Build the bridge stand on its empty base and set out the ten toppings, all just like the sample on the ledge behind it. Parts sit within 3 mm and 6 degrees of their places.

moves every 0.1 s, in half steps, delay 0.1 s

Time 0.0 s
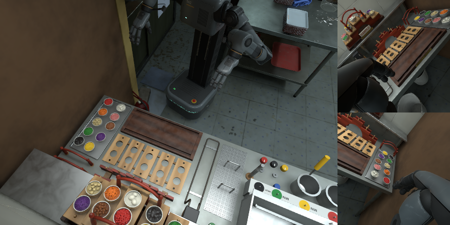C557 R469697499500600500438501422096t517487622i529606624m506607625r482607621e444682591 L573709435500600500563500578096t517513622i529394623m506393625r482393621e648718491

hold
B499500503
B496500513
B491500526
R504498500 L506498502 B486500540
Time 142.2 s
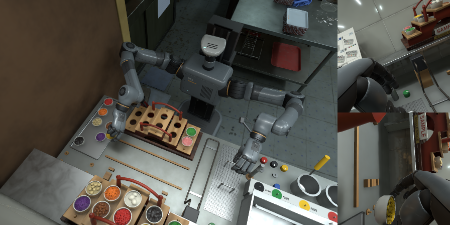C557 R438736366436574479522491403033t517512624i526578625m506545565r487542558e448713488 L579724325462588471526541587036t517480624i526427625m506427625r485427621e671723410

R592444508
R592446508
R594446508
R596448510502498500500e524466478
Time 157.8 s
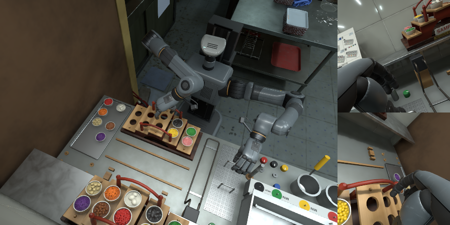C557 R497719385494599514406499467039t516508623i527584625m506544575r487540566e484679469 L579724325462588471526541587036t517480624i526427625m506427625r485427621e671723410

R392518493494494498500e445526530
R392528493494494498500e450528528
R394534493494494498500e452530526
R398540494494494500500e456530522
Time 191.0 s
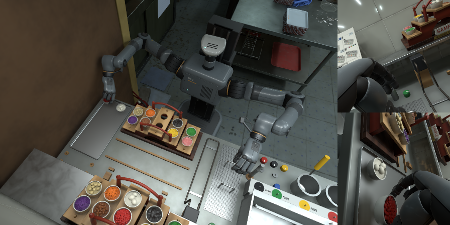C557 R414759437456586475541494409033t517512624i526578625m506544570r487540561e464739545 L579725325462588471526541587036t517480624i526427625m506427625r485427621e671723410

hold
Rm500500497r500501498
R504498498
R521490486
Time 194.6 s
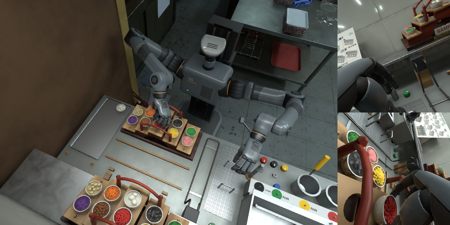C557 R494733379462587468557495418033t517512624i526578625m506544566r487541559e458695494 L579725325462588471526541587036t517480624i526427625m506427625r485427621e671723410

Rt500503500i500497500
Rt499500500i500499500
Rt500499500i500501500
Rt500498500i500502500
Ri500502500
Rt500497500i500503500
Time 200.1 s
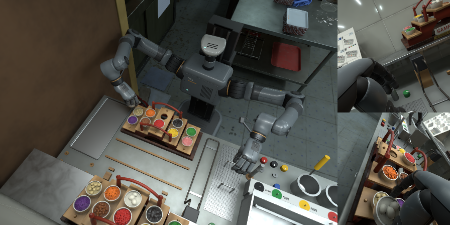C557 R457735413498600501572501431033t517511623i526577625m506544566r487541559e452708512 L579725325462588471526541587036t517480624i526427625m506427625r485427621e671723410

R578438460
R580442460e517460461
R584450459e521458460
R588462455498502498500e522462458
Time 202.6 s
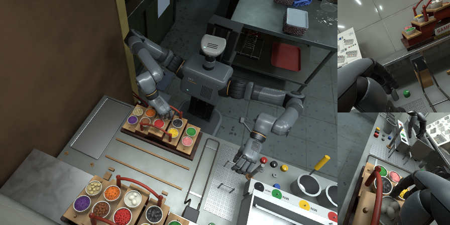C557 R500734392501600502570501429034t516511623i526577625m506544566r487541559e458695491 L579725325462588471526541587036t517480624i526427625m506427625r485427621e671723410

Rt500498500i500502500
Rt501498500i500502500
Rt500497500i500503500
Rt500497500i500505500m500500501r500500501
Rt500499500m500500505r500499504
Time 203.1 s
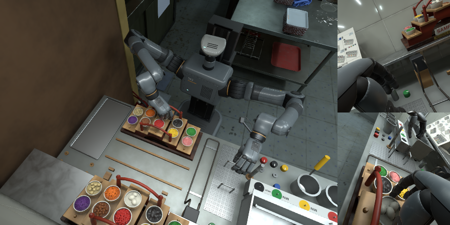C557 R500734392501600502570501429038t516507623i527580625m506544566r487541559e458695491 L579725325462588471526541587036t517480624i526427625m506427625r485427621e671723410

Rt500501500m500500506r500499506
Rm500500506r500499506
R500486500m500500504r500500504
R500462500t500501500m500500503
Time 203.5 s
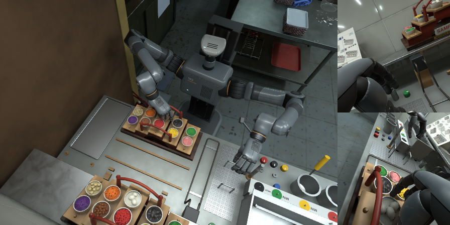C557 R500734392501600503570501429040t516508623i527584625m506543572r487540565e458695491 L579725325462588471526541587036t517480624i526427625m506427625r485427621e671723410

R490440503500504500500
R469430510500512500500r500500501e509490513
R451426514500522500500e508490523
R438424517500526500500e506494525
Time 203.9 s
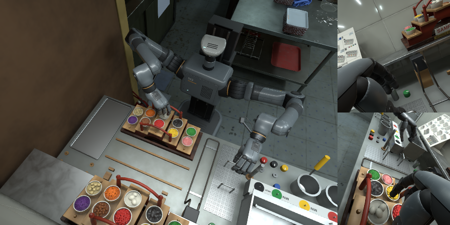C557 R495720393502600502566501425039t517508623i527584625m506543575r487540566e459693492 L579725325462588471526541587036t517480624i526427625m506427625r485427621e671723410

R440434517500524500500e505496518
R451448514500520500500e503496512
R467464509502514500500
R486484505
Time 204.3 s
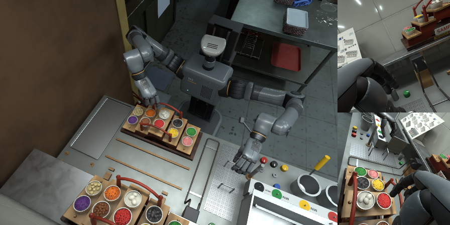C557 R484707396502600502552500415039t517508623i527584625m506543575r487540567e460692497 L579724325462588471526541587036t517480624i526427625m506427625r485427621e671723410

R498498500500502502500
R500500498
hold
R494512503500502498500t500502500i500498500
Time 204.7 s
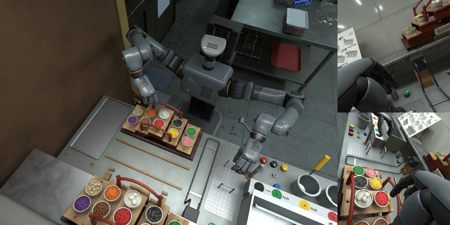C557 R483706397502600502551501414039t517508623i527584625m506543575r487540567e460692497 L579725325462588471526541587036t517480624i526427625m506427625r485427621e671723410

R481532510502508496500t501508500i500492499m500500498r500500498
R466554519502514494500t501503500i500497499m500501500r500500499
R456572524503518492500t500499500i500503500m500500501r500500501
R452580526505520492500r500500501
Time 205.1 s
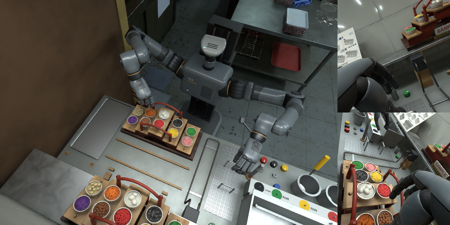C557 R478715399505600503544501410032t517513624i526579624m506544574r487540566e458695501 L579725325462588471526541587036t517480624i526427625m506427625r485427621e671723410

R450582526505520492500
R450584526505520492500e488538543
R450584528507520493500t500499500e493534542
R460576523505518492500
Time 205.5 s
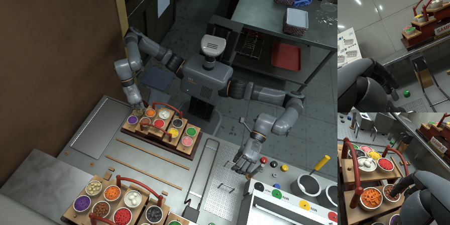C557 R467733405512599506530502405038t517510624i527584625m506543575r487540567e454705511 L579725325462588471526541587036t517480624i526427625m506427625r485427621e671723410

R473566516502512496500
R485546509502506498500
R496520504
hold
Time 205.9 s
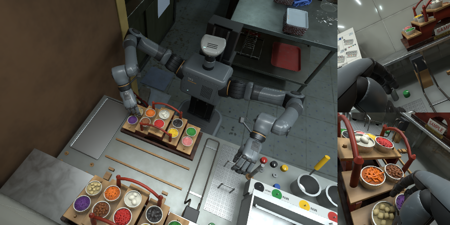C557 R462745408516599507522503403039t517509624i527584625m506543575r487540567e452710516 L579724325462588471526541587036t517480624i526427625m506427625r485427621e671723410

hold
hold
R500518500t500505500i500496500
R500536500500498502500
R500534500i500495500
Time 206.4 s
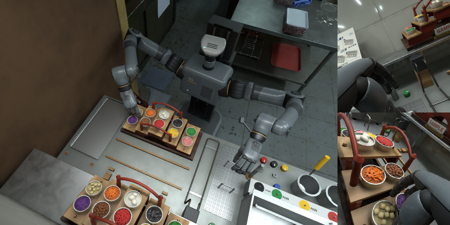C557 R462747408515599507522503403038t517509624i527583625m506543575r487540567e452711517 L579724325462588471526541587036t517480624i526427625m506427625r485427621e671723410

R500522500t500503500i500495500
Rt500501500i500498500m500500499
Rt501505500i500494499m500500497r500500498
R500498500r500500497
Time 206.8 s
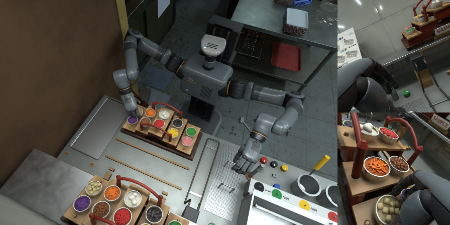C557 R462752408515599507523503403033t517512624i527580625m506543575r487540567e452712517 L579724325462588471526541587036t517480624i526427625m506427625r485427621e671723410

R500496500t501507499i500493499m500500497r500500497
Rm500500497r500500497
Rm500500497r500500497
Rm500500497r500500497
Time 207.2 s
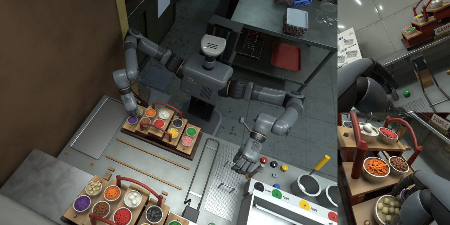C557 R462752408515599507523503403032t517513623i526579625m506544571r487540563e452712517 L579725325462588471526541587036t517480624i526427625m506427625r485427621e671723410

hold
Rm500500497r500501498
R500500504
R500500506
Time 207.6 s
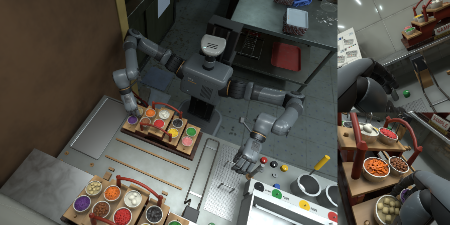C557 R462752408515599507523503403032t517513623i526579625m506544567r487541560e452712517 L579725325462588471526541587036t517480624i526427625m506427625r485427621e671723410

R500502504m500501498r500501498
hold
R500502500
hold
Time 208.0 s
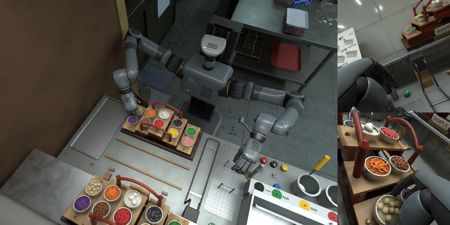C557 R462752409515599507523503403033t517513623i526579625m506545565r487542558e452712518 L579725325462588471526541587036t517480624i526427625m506427625r485427621e671723410

hold
Rt500505500i499495500
Rt500502500i500498500
Rt500499500i500501500
Rt500499500i500501500
Rt500498500i500502500
Rt500497500i500502500
Rt500497500i500503500
Ri500503500m500499503r500499503
Rm500500506r500499505
Rm500499507r500498506
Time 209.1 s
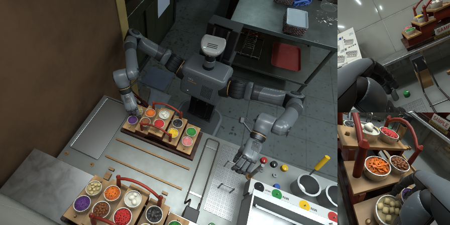C557 R462752409515599507523503403039t516508623i527583625m506544566r487541559e452712518 L579725325462588471526541587036t517480624i526427625m506427625r485427621e671723410

R500496500m500500506r500499505
R498472500m500500504r500500504
R496444502
R477426506
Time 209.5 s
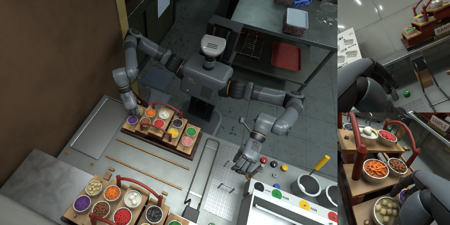C557 R461748409515599507523503403040t516508623i527584625m506544574r487540565e452712517 L579725325462588471526541587036t517480624i526427625m506427625r485427621e671723410

R455418512m500500501r500500501
R440416517500500500500
R436418519e505478486
R445430516
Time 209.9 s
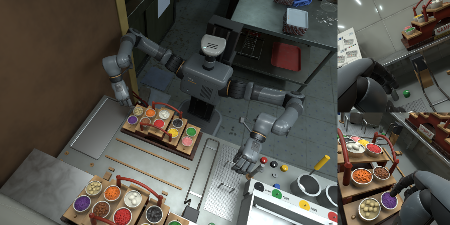C557 R451730412515599506523503403040t516508623i527584625m506544575r487540567e453710516 L579724325462588471526541587036t517480624i526427625m506427625r485427621e671723410

R459446513
R475470506
hold
hold
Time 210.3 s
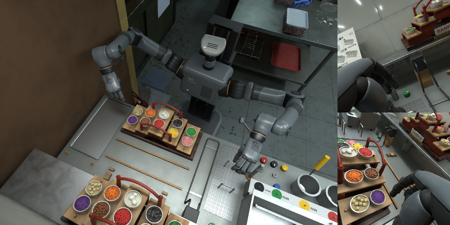C557 R443721414515599506523503403040t516508623i527584625m506544575r487540567e453706513 L579725325462588471526541587036t517480624i526427625m506427625r485427621e672723410

hold
hold
hold
hold
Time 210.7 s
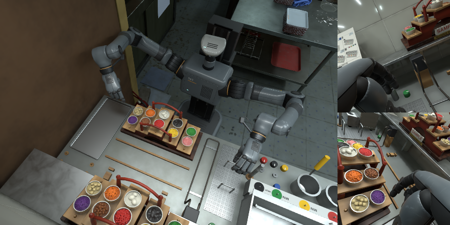C557 R444721414515599507523503403040t516508623i527584625m506544575r487540567e453706513 L579725325462588471526541587036t517480624i526427625m506427625r485427621e672723410

hold
hold
hold
hold
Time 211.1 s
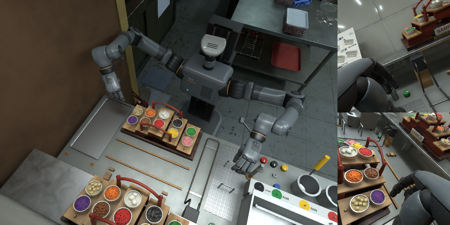C557 R444721414515599507523503403040t516508623i527584625m506544575r487540567e453706513 L579724325462588471526541587036t517480624i526427625m506427625r485427621e672723410

done
